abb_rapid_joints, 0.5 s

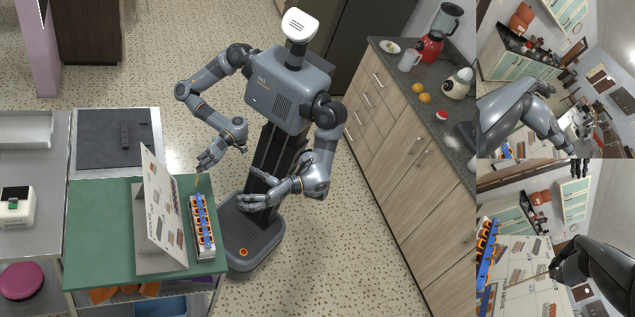R joints 28 37 -71 129 -37 -88 48, 478 -32 1147, 65 -32 -69, 75 45 49, 0, tips 16 41 123, 24 53 125, 6 45 65, -13 42 58. L joints 15 20 18 135 54 -76 81, 556 217 1363, 34 -93 -16, -92 -36 14, 96, tips 17 13 122, 29 -106 123, 6 -107 125, -18 -107 121. Torso joints 823. Base. Camera 1258 572 2351, -58 -33 -75, -65 74 17
T_ROB_R: MoveAbsJ [28.5,36.6,-71.2,128.6,-36.9,-88.0,48.1], vmax, fine, tool0;
T_ROB_R: g_MoveTo 0.0;
T_ROB_R: Set_thumb [15.8,41.1,123.3];
T_ROB_R: Set_index [24.0,52.6,124.7];
T_ROB_R: Set_middle [5.6,44.7,65.1];
T_ROB_R: Set_ring [-13.4,41.9,57.8];
T_ROB_L: MoveAbsJ [15.1,19.6,17.8,135.3,53.7,-76.3,80.5], vmax, fine, tool0;
T_ROB_L: g_MoveTo 96.0;
T_ROB_L: Set_thumb [16.8,12.6,122.0];
T_ROB_L: Set_index [29.1,-106.0,123.5];
T_ROB_L: Set_middle [5.6,-106.9,124.6];
T_ROB_L: Set_ring [-18.0,-107.0,121.0];
Set_torso [823.2];
Set_base [0.0,0.0,0.0];

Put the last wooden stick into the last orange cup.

T_ROB_R: MoveAbsJ [30.0,29.1,-74.9,118.2,-39.5,-87.1,52.2], vmax, fine, tool0;
T_ROB_R: Set_thumb [17.2,48.1,121.5];
T_ROB_R: Set_index [23.0,46.6,122.8];
T_ROB_R: Set_middle [5.6,44.7,65.0];
T_ROB_R: Set_ring [-13.2,41.2,58.6];
T_ROB_L: MoveAbsJ [15.1,19.6,17.8,135.2,53.8,-76.3,80.3], vmax, fine, tool0;
Set_base [0.0,-0.2,0.0];
